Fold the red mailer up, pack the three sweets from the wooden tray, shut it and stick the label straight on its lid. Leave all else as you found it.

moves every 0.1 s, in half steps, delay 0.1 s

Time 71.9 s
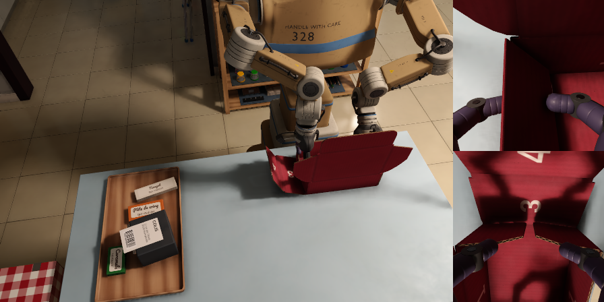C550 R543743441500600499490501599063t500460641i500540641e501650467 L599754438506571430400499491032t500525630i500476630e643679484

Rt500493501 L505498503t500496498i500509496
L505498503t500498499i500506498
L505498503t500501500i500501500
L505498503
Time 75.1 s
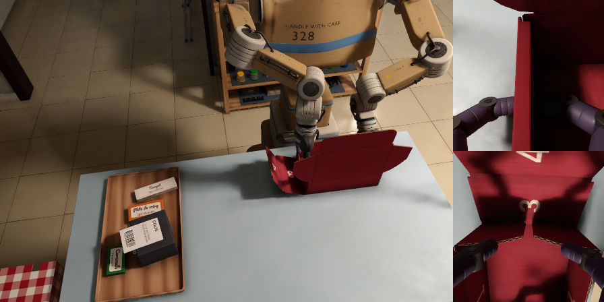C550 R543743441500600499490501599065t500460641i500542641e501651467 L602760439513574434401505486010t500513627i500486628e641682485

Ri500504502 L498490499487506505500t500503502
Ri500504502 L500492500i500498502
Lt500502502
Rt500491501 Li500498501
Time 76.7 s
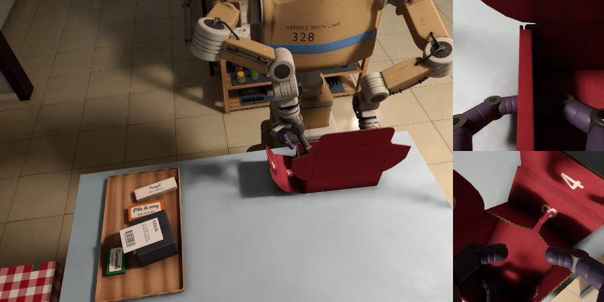C550 R538733442520596478445529578034t500473631i500524630e477643470 L602758438508571430401500489004t500511629i500490630e644681485

R458498493482466490500t500501500
R446502490482466490500e412518537
R436502488482466490500
R433502488482466490500
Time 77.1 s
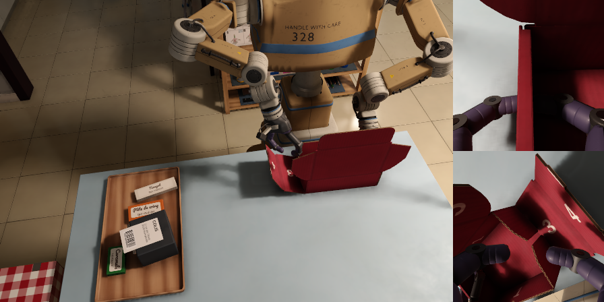C550 R530733440533590472430543558034t500474630i500525630e460646476 L602758438508571430401500489004t500510629i500490630e645681485

R433504488482466490500
R435506485482466490500
R440508485481466492500
R454514490481466492500
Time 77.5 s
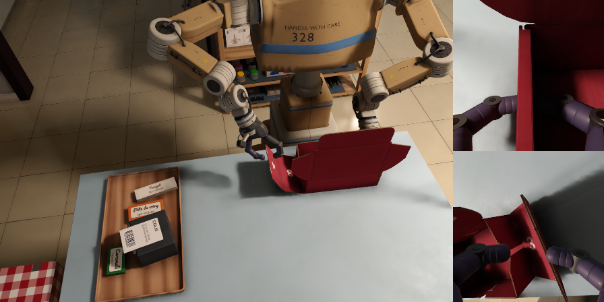C550 R516734437546584471423554533034t500474630i500525630e442653488 L602758438508571430401500489004t500510629i500490630e645681485

R467520492482466490500
R477526494482464490500
R482528495480464491500
R486530495480466491500
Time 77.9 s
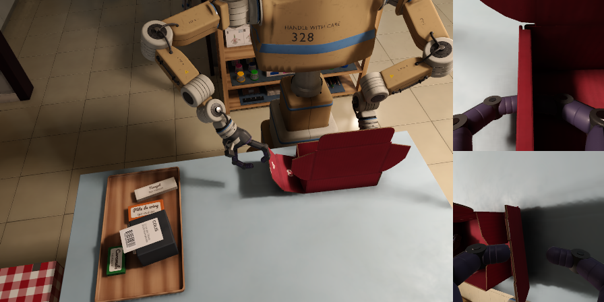C550 R508738434559577474422562505034t500474630i500525630e437659494 L602758438508571430401500490004t500510629i500490630e645681485

R488534497482466490500
R505548493484468491500
R524568490484472491500
R526554491489482495500
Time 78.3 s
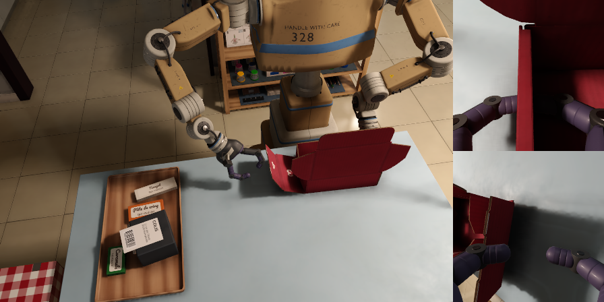C550 R506747433570569481428566477034t500474630i500525630e439665491 L602758438508571430401500489004t500510629i500490630e645681485

R514524497
hold
hold
hold
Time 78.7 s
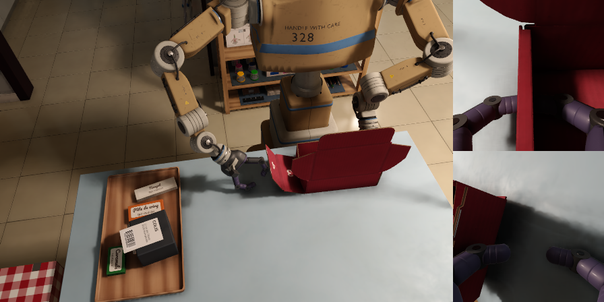C550 R509754431573566484432566468034t500474630i500525630e443670487 L602758438508571430401500489004t500510629i500490630e645681485

hold
hold
R502496501
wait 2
R526486508
R551478513500502500500
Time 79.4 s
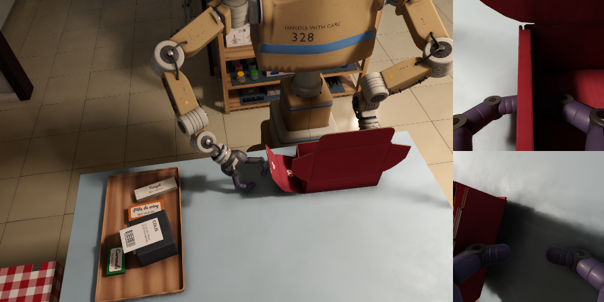C550 R510754431573567483432566469034t500475630i500525630e443670487 L602758438508571430401500489004t500510629i500490630e645681485

R561474517
R559474516500502500500 Lt500490494i500518489
R554470513
R549466509
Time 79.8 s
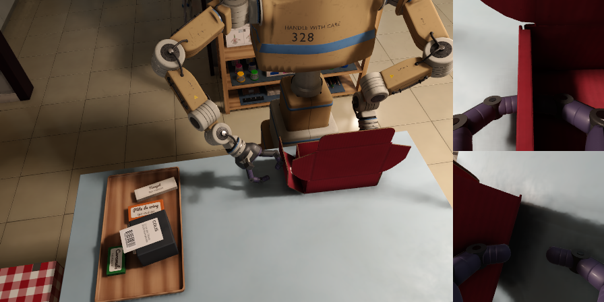C550 R522749434573567482432566470033t500475630i500525630e444668486 L602758438508571430401500489004t500510629i500490630e645681485

R552466506
R554472506t500499500
R558478508
R559484509
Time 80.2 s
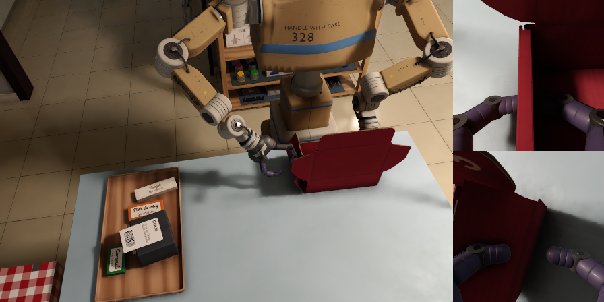C550 R533743435573567482432566470033t500475630i500525630e447666483 L602758438508571430401500489004t500510629i500490630e645681485

R559492506
R556498507
R542506507
R527512506497502501500
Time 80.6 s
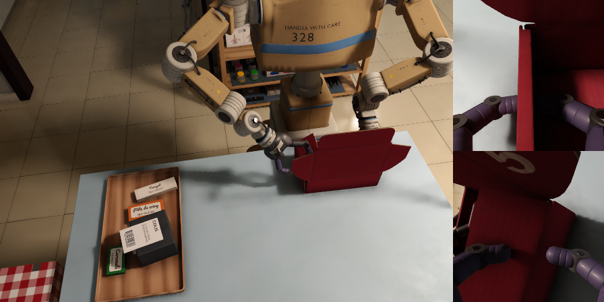C550 R545742436573567482432566470033t500475630i500525630e453667478 L602758438508571430401500489004t500510629i500490630e645681485

R514514505489506509500
R508512503480510518500
R505512503477512523500
R505512503477512523500
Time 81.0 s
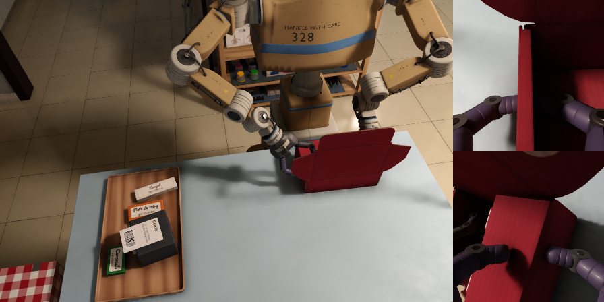C550 R547745436566570472425558467034t500474629i500525630e456668476 L602758438508571430401500489004t500510629i500490630e645681485

R506512502477514523500t500500501
R504512501479514524500
R504510501480516525500t500500501
R503510499480518525500
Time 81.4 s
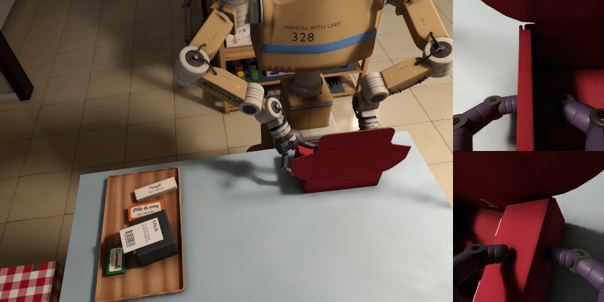C550 R547748436550574455414539468035t500474630i500525630e462667473 L602758438508571430401500489004t500510629i500490630e645681485

R503510499480518525500t500501501
R503510499482520526500
R503512499483520525500
R504512498484522523500t500501500
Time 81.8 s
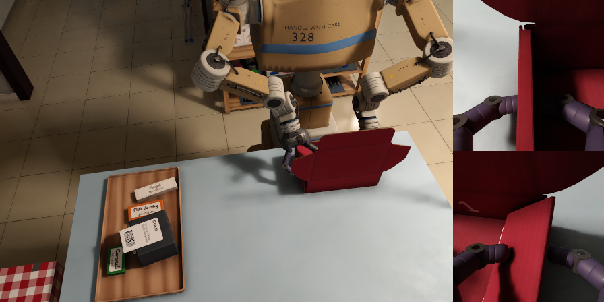C550 R547750435529574440405518476035t500474631i500525630e476668468 L602758438508571430401500489004t500510629i500490630e644681485

R505516496486524524500
R502514497489524524500t500503499i500497500
R498508499494516515500t500507497i500490496
R494502501t500511495i500484493
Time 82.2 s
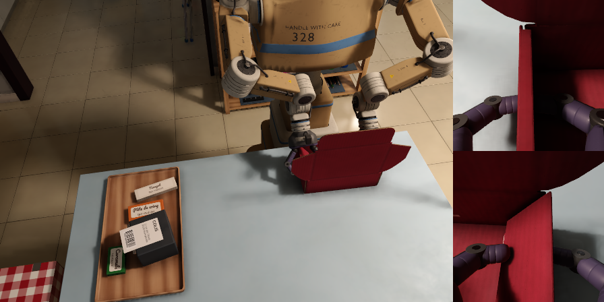C550 R548753434509571430401502489033t500475630i500525630e497674466 L602758438508571430401500489004t500510629i500490630e644681485

R492500502499502502500
R493498503t500504499i500493498
R493498503t500502500i500497500
R493498503 L501498503500500500500
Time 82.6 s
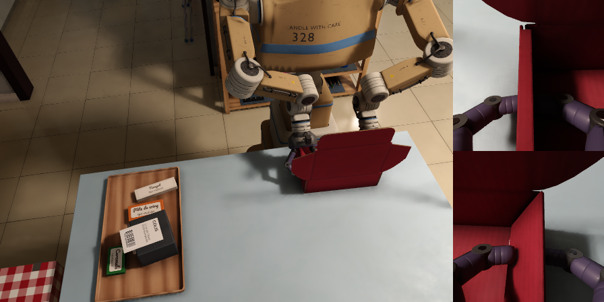C550 R546754434507571430400501491021t500480628i500518628e500675467 L602758438508571430401500490004t500510630i500490630e645681485

R492498502t500503499i500496499
Rt500505498i500495497
R493498500t500506497i500493497
Rt500508496i500492496
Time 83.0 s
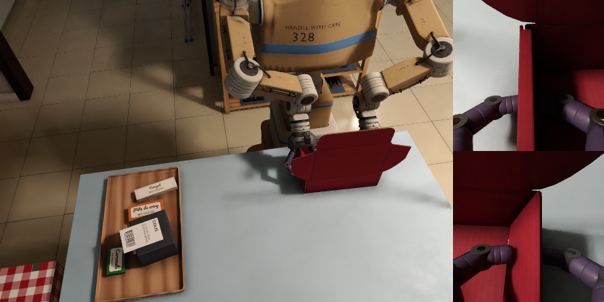C550 R546754434507571430400501491020t500479629i500516628e499675467 L602758438508571430401500490004t500511630i500490630e645681485

Rt500509496i500491496
R493498503t500510495i500491495
hold
Rt500514494i500487494
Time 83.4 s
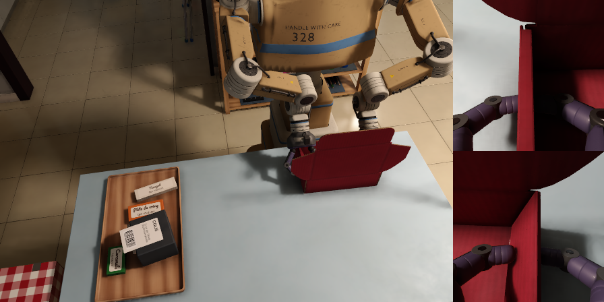C550 R545754434507571430400501491018t500480629i500515628e498675466 L602758438508571430401500490004t500511630i500490631e644681485

hold
hold
R494498501i500487494
R494504501
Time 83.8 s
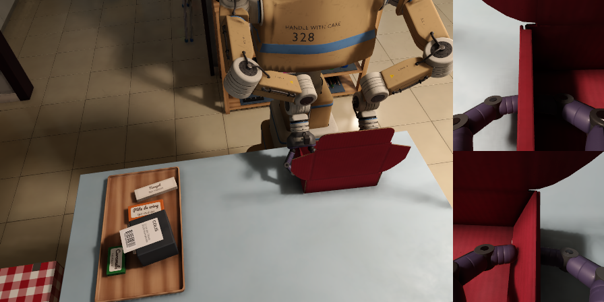C550 R545754434507571430400501491016t500482630i500514628e498675467 L602758438508571430401500490004t500511630i500490631e644681485

R494512501
R494522501
R496528502
R499526504t500509496i500488495
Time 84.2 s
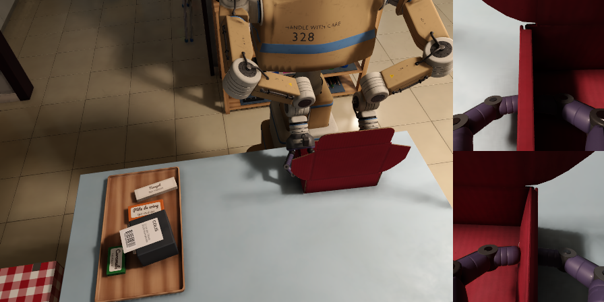C550 R545756433507570429400501491009t500486627i500512627e498676467 L602758438508571430401500490004t500511630i500490631e644681485

R499520504
R499522504t500507498i500487495
R499526504t500507498i500486494
R499526504496500502500
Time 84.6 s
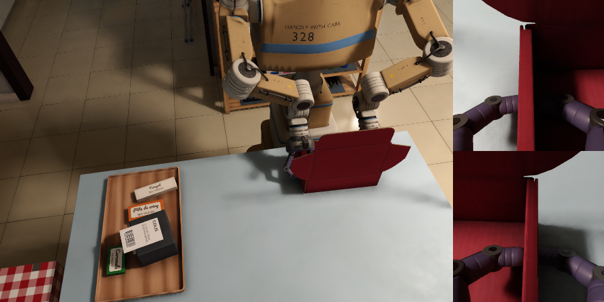C550 R544758433506572431400500492005t500490626i500511627e497677467 L602758438508571430401500489004t500511630i500490631e644681485

R499524504497504505500 Li500516489
R499522504494504505500t500503498i500493497 Lt500495497i500508495
R501520503493504503500t500500499i500500499 Lt500501500i500501500
R501520503493504503500t500498500i500502500 Lt500503500i500498500
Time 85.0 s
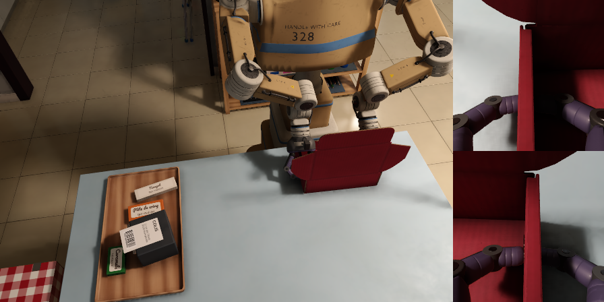C550 R544759433503573431400497493005t500489627i500511628e499678467 L602758438508571430401500489004t500511630i500490631e644681485

R501518503492506504500t500498500i500503500 Lt500504500i500496500
R501516503491506506500 Lt500510501i500490499
R502516501489506505500i500501500 Lt500510501
R502516501489506505500 Lt500505500i500494500
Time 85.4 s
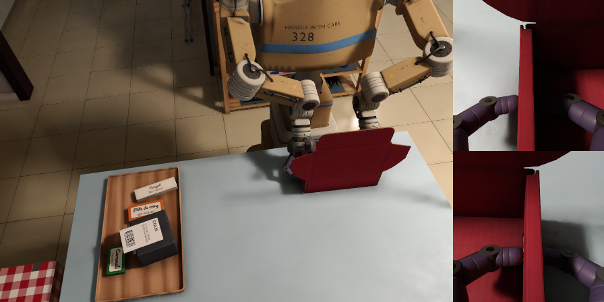C550 R544760434500574432400496495010t500487627i500514628e501679467 L602758438508571430401500489019t500519630i500484630e645681485

Ri500499500 Lt500500499
hold
R500514500t500498501i500501501
Ri500500501
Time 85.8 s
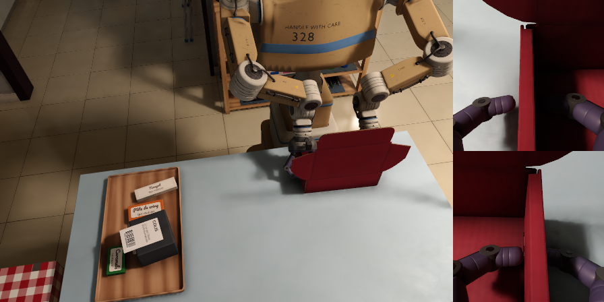C550 R545760434499574432400495496010t500487627i500514628e502679468 L602758438508571430401500489025t500521630i500480630e645681485

R498502503493500500500i500500501e513498502 L497470512e496486495
R497486505498498496500i500500501e502472494 L494428527499500502500t500501500i500499500e480446484
R495472507500496493500e485458490 L495398535499498504500t500505500i500495500e463394477
R495460511506494492500t500500503i500501502e470460491 L504396537e460366485
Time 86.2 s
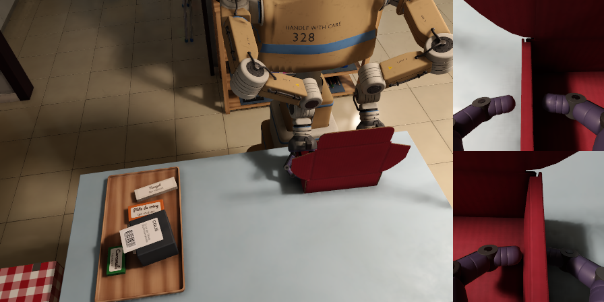C550 R545758434501575433400496495012t500485628i500514629e503676467 L601749441506571430401499490026t500522630i500479631e643676484

R498466511506494495500t500504502i500497501 L523412530503490509500e490370500
Ri500496501 L543430522508482520500e539394514
Rt500504500i500495500 L558444518511476527500e577412526
Rt500499500i500499500 L566450516513476531500e595428538
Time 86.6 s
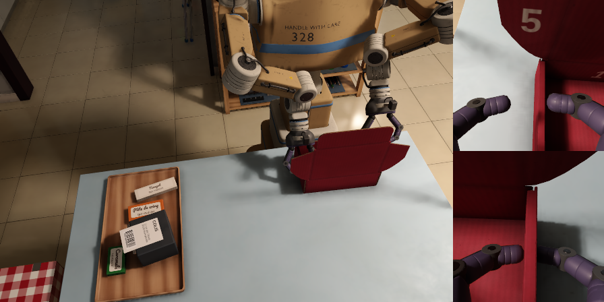C550 R544753435505577436400500492008t500488630i500513631e498670466 L607732447505574433402489481034t500526630i500475631e642650483

R486498503t500503498i500493496 L567452515513476531500
R463498501t500507495i500487492 L566454514513476531500
R438498499t500511493i500484489 L566458506513476531500
R423496496i500486491 L560466497511478530500
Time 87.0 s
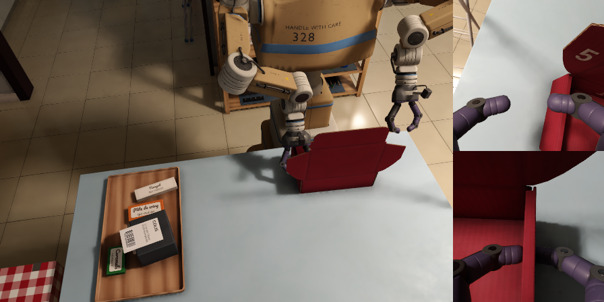C550 R539753435505577436400500492004t500489629i500510629e495670466 L622723449498580440412470462034t500526630i500475631e665639493

R412496493t500511494i500485491 L557474484511476530500
R404498495 L558480469512474528500
R401498495 L555488458515474525500
R398496493i500484490 L552494453515474525500
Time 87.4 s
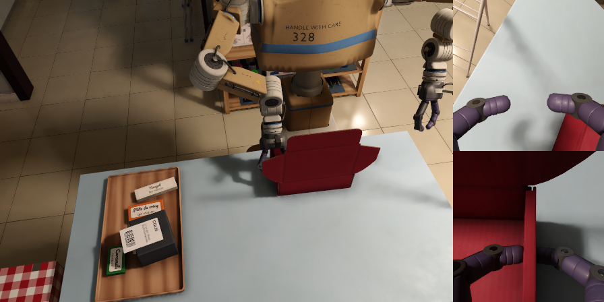C550 R520753433505576436400500492004t500490629i500511630e474668468 L635718445491584447429457444034t500526630i500475631e684641506

R398498493 L543496462516474526500
R398498493e386502575 L529498479516474526500
R404496495e401506578 L510498507516472523500
R411496495 L490498532517472521500
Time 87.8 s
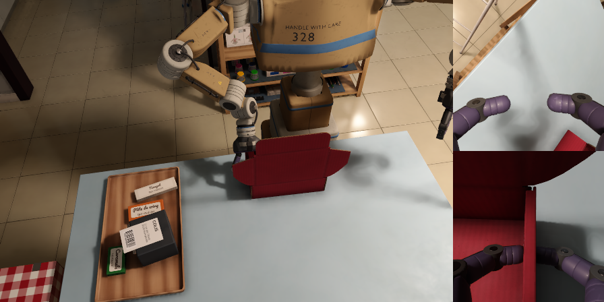C550 R499753432505577436400500492004t500490629i500511630e450666481 L642718438485588455450454427034t500526630i500475631e688644509

R421496495 L478498550518472520500e499496502
R433496495t500510494i500485491 L467498562519472518500e503488507
R455498498t500505497i500492496 L465498568521472519500
Rt500499500i500499500 L463500572522472520500
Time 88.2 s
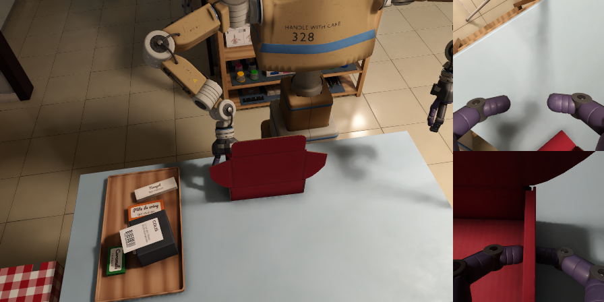C550 R483753430505577436400500492004t500490629i500511630e436666494 L637718449480591463473459413034t500526630i500475631e689644511

Rt500498500i500502500 L463500572520472521500
Ri500501500 L465500573520470521500
R502476508507500500500t500499500i500501500 L464498570521472519500
R499442519519500501500t500496500i500504500 L464500570521472519500
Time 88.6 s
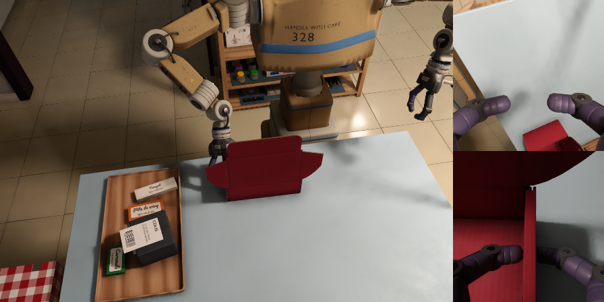C550 R482753431505577436400500492008t500487630i500512630e435666496 L629719464474592472498470405034t500526630i500475631e691644514

R497416525525500503500t500487501i500512499 L473500554516480516500
R495410528528500505500t500489501i500510500 L489498526509492508500
R494434520524502504500t500494500 L498498506
R496466509
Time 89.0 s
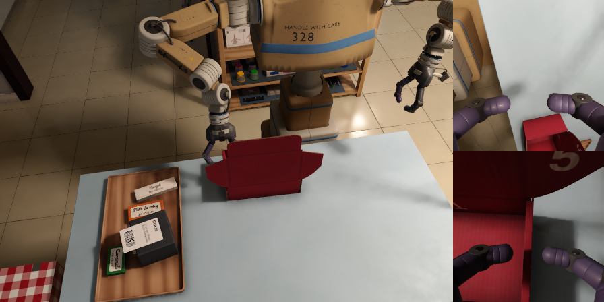C550 R481737435505586450400500491029t500476631i500522630e434657497 L624719473469592477512479403034t500526630i500475631e692645515

L500498500500500500500
hold
hold
hold
hold
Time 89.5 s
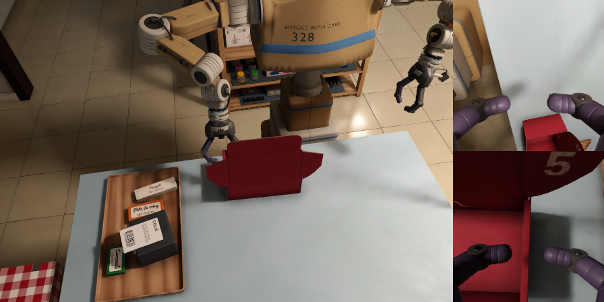C550 R481735436504588453400500492030t500476630i500523630e435654496 L624719473469592477512480403034t500526630i500475631e692645515

L502498504
hold
L503498502
hold
L501498503
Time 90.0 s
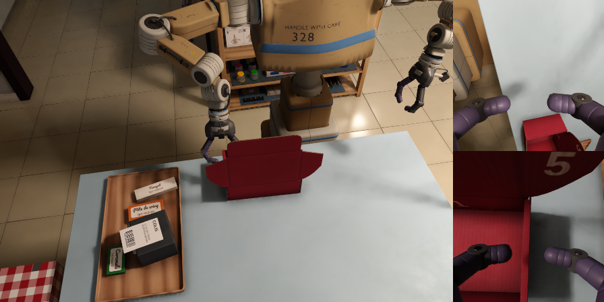C550 R481735436504588453400500492030t500476630i500523630e435654496 L625719473469592477512480403034t500526630i500475631e693645515

Lt500500501i500500501
Lt500506507i500493507
Lt500518514i500478515
Lt500533515i500467515
Lt500538509i500464509
Li500475502
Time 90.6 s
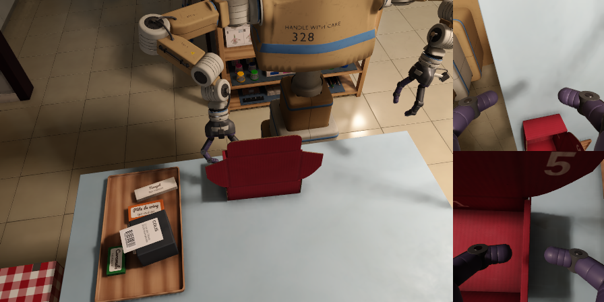C550 R481735436504588453400500492030t500476630i500523630e435654496 L625719473469592477512480403075t500545644i500453645e693645515

Lt500515499i500485499
hold
hold
Ri500500501
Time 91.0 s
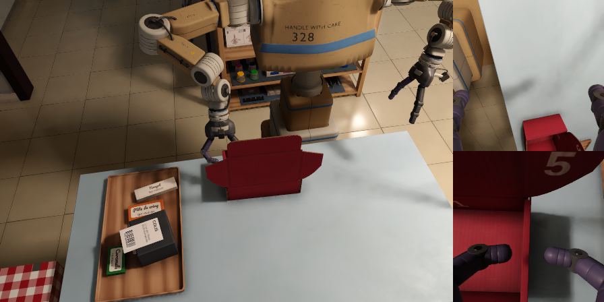C550 R481735436504588453400500492030t500476630i500523630e435654496 L625719473469592477512480403126t500574646i500426647e693645515

Rt500494507i500507507
Rt500478515i500523515
Rt500465516i500535516
Rt500462509i500538509
Rt500476502i500526502
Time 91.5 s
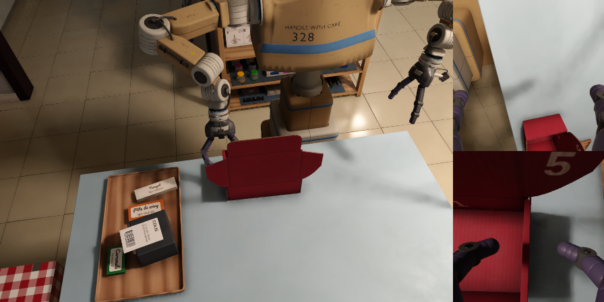C550 R481735436504588453400500492074t500454645i500545646e435654496 L625719473469592477512480403126t500575646i500426647e693645515

Rt500485498i500515498
hold
hold
Lt500493500i500507500
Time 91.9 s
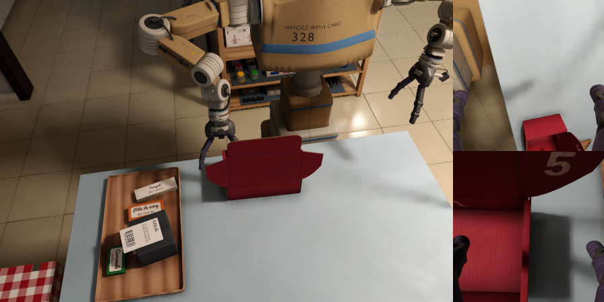C550 R481735436504588453400500492126t500427647i500572647e435654496 L625719473469592477512480403126t500575646i500426647e693645515

Lt500488500i500512500
Lt500489499i500511499
Lt500491499i500510499
Lt500494500i500511500
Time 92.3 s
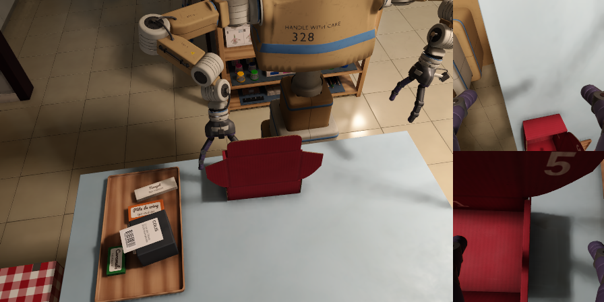C550 R481735436504588453400500492126t500425646i500573647e435654496 L625719473469592477512480403110t500564646i500437647e693645515

Lt500495500i500512500
Lt500495500i500512500
Lt500493500i500511500
Lt500492500i500512500
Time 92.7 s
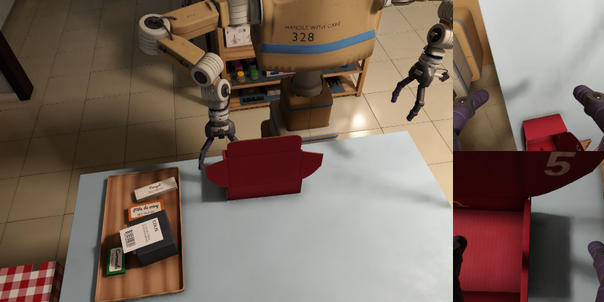C550 R481735436504588453400500492126t500425646i500573647e435654496 L625719473469592477512480403088t500556646i500451647e693645515

Lt500492500i500512500
Lt500492500i500512500
Lt500492500i500512500
Lt500492500i500510500
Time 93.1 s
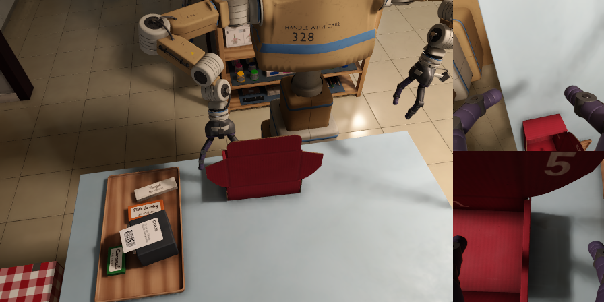C550 R481735436504588453400500492126t500425646i500573647e435654496 L625719473469592477512480403064t500546646i500465647e693645515

Lt500489500i500505500
Lt500488500i500504500
Lt500488500
Lt500496499i500509498
